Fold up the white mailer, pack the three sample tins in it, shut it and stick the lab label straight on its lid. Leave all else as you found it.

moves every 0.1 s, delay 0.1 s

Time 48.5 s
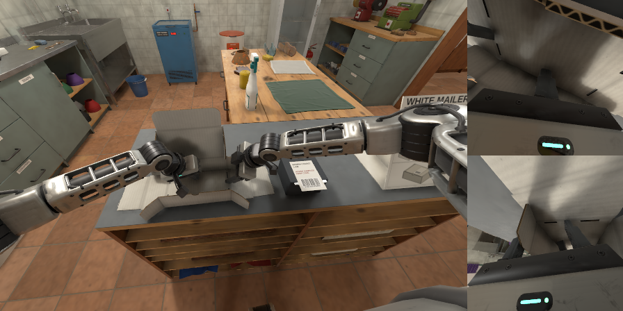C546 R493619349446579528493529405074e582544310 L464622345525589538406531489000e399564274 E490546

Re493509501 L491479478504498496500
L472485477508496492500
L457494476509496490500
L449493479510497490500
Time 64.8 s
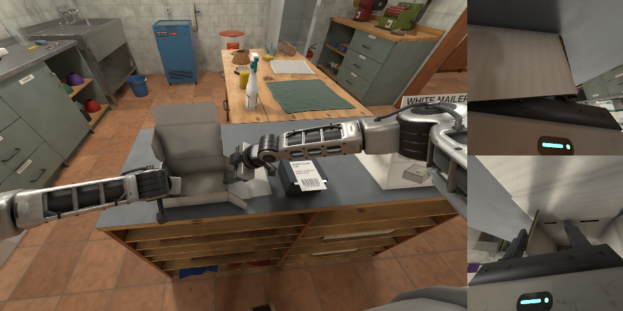C546 R491619349444578528492528404073e581544311 L438620334474580554404476488037e392557272 E490546

hold
hold
hold
hold
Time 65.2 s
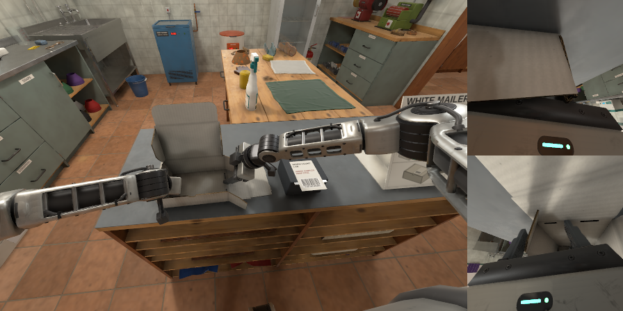C546 R491619349444578528492528404073e581544310 L438620334473580554404476488037e392557272 E490546

hold
hold
hold
hold
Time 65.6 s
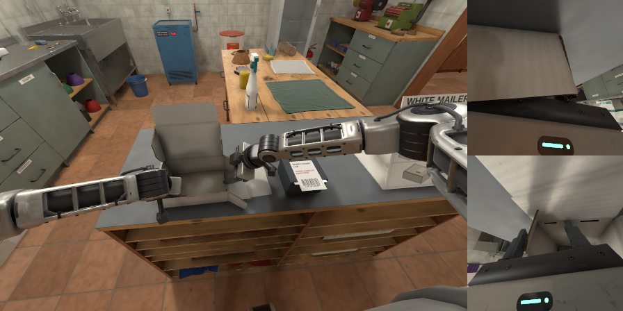C546 R491619349444578528492528404073e581544310 L438620334473580554404476488037e392557272 E490546

hold
L491512502
L490506502501500501500
R506522501 L490500502
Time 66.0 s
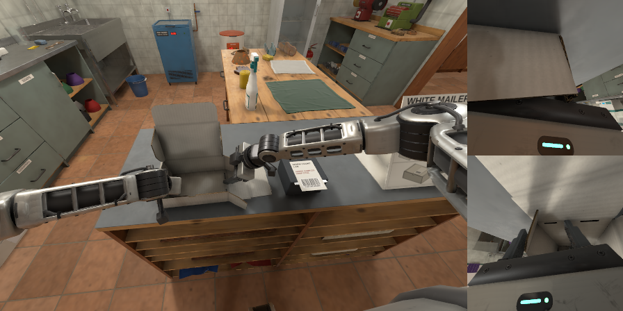C546 R491619348444578527492528404074e581544310 L438620334473580553404476487037e392557272 E490546

L490496501501501501500
L490497502501501500507
L491501502
L493505502500500501507
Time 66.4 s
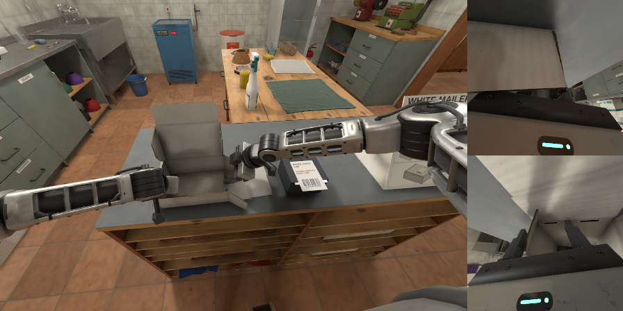C546 R491619348445579527493528404074e581543310 L437619334474580554403477489033e390556270 E490546

L495508502
L495512501500499501507e501500501
L495516501e502503500
R500502502500500500500 L500502502500500500507
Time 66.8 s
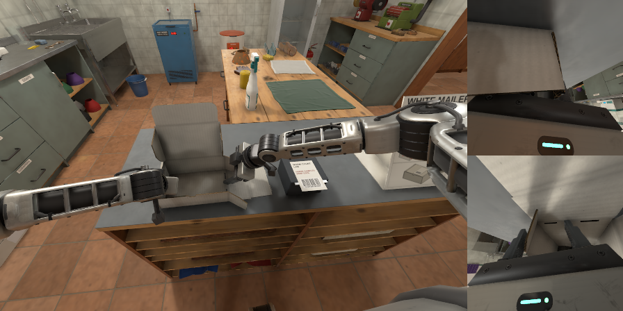C546 R491619349445579527493528404074e581543310 L437619334474580555403477488029e390556271 E490546

hold
hold
hold
hold
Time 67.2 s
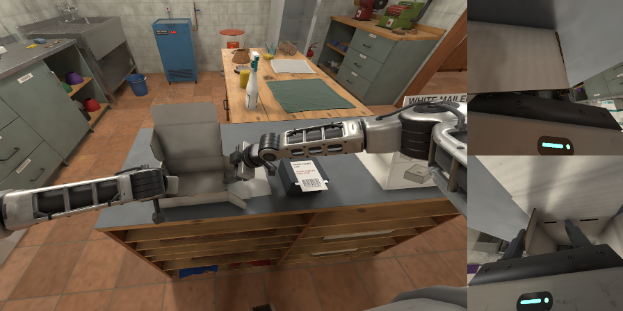C546 R491619348444578527492527404075e582543309 L437619334475580555403477489026e391556270 E490546

L498502500500500500497
L498502500500500500496
hold
hold
